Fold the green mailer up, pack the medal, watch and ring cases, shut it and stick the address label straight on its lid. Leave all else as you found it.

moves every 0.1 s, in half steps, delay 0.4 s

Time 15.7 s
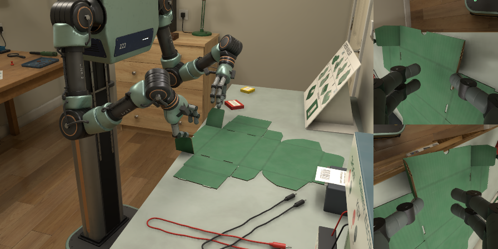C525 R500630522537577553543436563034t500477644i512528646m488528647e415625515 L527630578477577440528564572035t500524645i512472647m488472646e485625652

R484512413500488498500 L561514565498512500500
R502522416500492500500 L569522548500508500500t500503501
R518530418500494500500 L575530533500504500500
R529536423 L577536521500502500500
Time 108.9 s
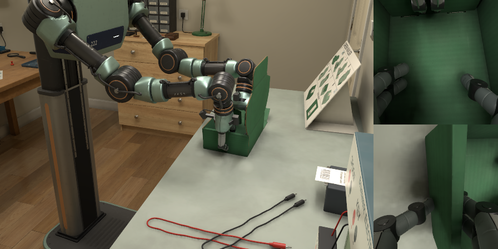C525 R531648525512595527537470588003t500491642i512511646m488511646e449598532 L542650552480585451412507547072t500543645i512457646m488451647e485602619

L481498457480486518500t500507501i500497500m500503500
R494510501 L481500457482482518500i500491501
L485500466486484515500m500491501
Lm500493500
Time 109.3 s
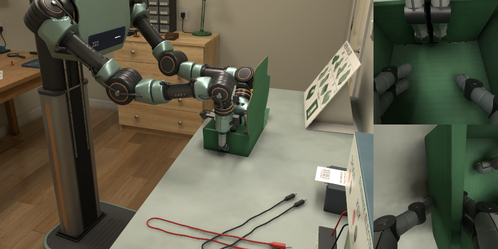C525 R532648524513595527536470588003t500491643i512511646m488511646e448600533 L537649541474569432409507541044t500527643i512468646m488463646e483604620

Lm500494501
hold
R498498500500500500500 L498498500m500495501
hold
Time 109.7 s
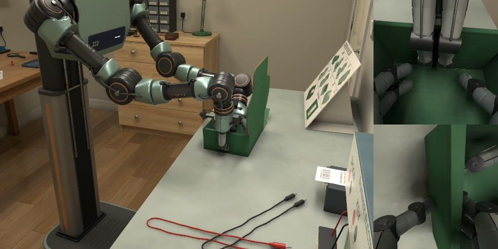C525 R532648524513595527536470588003t500491643i512511646m488511646e448600533 L535649534475559424405501532063t500541646i512460647m488461646e481605619

hold
hold
R495500503 L497500503m500498500
R495502503 L496504499
R495506505 L495514487498496502500
